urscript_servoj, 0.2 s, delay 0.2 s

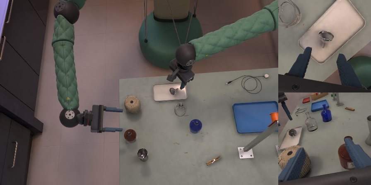R joints 72 30 -75 45 -30 79 -95, 1018 -196 905, -8 96 -28, 100 9 0, 76. L joints 88 33 -97 98 84 -75 16, 813 50 880, 9 -10 -99, -77 -64 0, 50. Torso joints 639. Camera 1368 11 1998, -40 -11 -91, -8 99 -9
servoj([1.2536, 0.5221, -1.3069, 0.7904, -0.5312, 1.3789, -1.6550]) # right
rq_move(79) # right
servoj([1.5294, 0.5788, -1.6877, 1.7161, 1.4671, -1.3006, 0.2727]) # left
rq_move(140) # left
set_torso([0.639])

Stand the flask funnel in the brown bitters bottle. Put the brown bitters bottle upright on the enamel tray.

servoj([1.2519, 0.5404, -1.3196, 0.8117, -0.5107, 1.2955, -1.6381]) # right
servoj([1.5192, 0.5700, -1.6918, 1.7025, 1.4592, -1.2920, 0.2700]) # left
set_torso([0.641])
